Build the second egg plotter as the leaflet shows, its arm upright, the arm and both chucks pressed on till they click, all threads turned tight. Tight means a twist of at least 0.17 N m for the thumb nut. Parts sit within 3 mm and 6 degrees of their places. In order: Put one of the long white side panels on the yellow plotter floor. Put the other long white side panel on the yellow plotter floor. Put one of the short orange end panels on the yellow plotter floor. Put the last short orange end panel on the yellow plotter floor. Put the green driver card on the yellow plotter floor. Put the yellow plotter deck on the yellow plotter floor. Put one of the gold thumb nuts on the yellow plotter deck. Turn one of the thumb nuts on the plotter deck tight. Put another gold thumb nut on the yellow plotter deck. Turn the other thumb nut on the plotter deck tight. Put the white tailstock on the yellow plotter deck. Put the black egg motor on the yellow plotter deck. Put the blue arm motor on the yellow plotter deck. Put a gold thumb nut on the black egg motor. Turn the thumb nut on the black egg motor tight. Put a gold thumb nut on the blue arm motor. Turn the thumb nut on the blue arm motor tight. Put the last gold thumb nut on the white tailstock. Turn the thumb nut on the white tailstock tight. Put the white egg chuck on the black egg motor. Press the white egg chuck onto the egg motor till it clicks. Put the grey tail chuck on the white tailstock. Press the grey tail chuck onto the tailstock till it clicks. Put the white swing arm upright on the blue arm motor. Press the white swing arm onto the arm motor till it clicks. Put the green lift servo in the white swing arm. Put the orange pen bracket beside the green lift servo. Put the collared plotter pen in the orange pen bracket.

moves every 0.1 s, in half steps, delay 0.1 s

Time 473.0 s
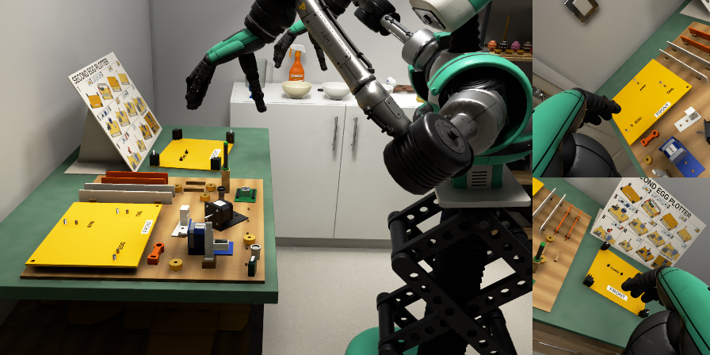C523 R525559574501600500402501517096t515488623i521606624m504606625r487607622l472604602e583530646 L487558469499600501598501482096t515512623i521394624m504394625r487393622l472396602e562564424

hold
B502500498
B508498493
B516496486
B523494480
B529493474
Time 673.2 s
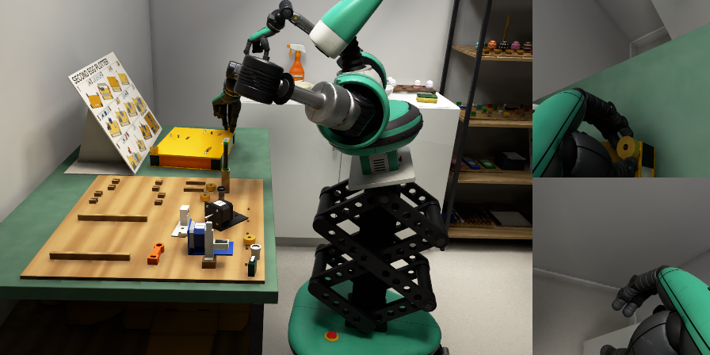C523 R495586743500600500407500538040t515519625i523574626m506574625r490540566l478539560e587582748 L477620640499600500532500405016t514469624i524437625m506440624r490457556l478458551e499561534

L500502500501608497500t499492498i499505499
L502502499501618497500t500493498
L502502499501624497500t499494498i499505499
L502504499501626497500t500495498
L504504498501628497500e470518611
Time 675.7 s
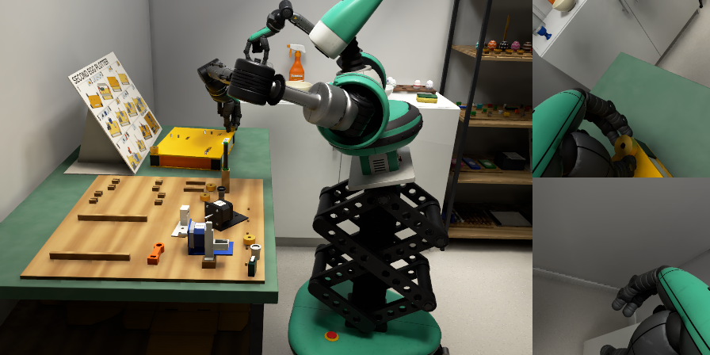C523 R495586743500600500407500538040t515519625i523574626m506574625r490540566l478539560e587582748 L477620640500600500463500407016t514467623i524435625m506436625r490459561l479461555e495564541

Lt503476491i498514496m499512495r500499497l500500498
L501498502500502500500t504475490l500500498
L502498504500518500500t504473489i498515495m499513494r500499498
L504496507500538500500r499499498l500499499
L504496507500550500500m500512495l500499499
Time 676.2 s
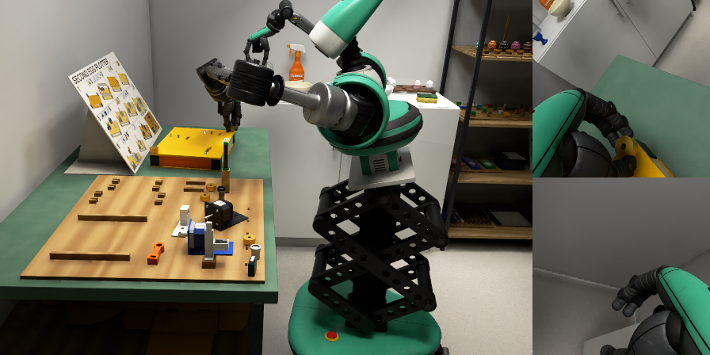C523 R495586743500600500407500538040t515519625i523574626m506574625r490540566l478539560e587582748 L477620640500600500456500410015t515467624i524436625m506438624r490458558l479460552e494565542

L503496505502554499500e481516542
L505496504502540499500
hold
Lt501471487m500509496r500499499l500499499
hold
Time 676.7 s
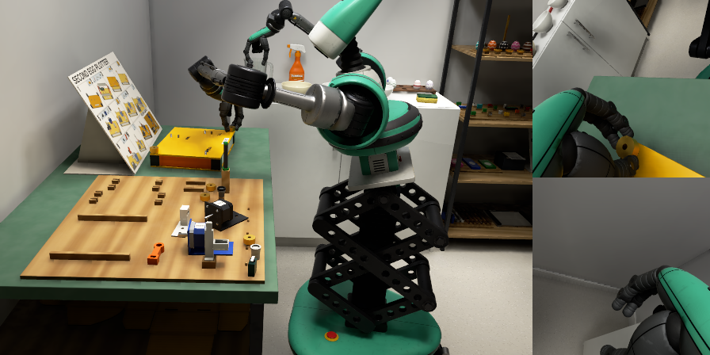C523 R495586743501600500407500538040t515519625i523574626m506574625r490540566l478539560e587583748 L477620641500600501431500427015t517468624i524436625m506439624r490458556l478459551e491568549

hold
L507496505500522500500
L510496506500546500500t501472488
L510496506500558500500e487510552
L509496504500556500500e490506550
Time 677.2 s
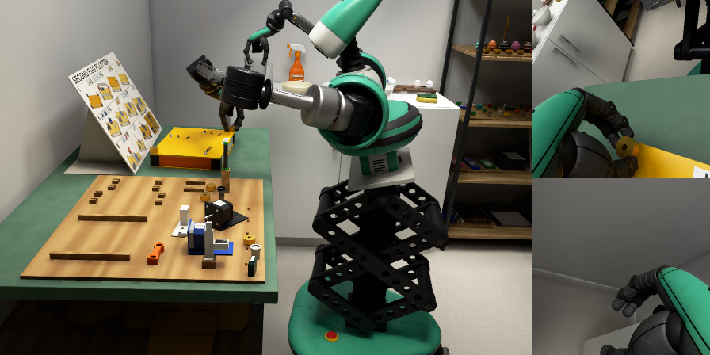C523 R495586743501600500407500538040t515519625i523574626m506574625r490540566l478539560e587583748 L477620641499600501419500442015t516468624i524437625m506439624r490457556l478458551e489570553

L509496504500536500500
L508496502499516498500
L508496502
hold
hold
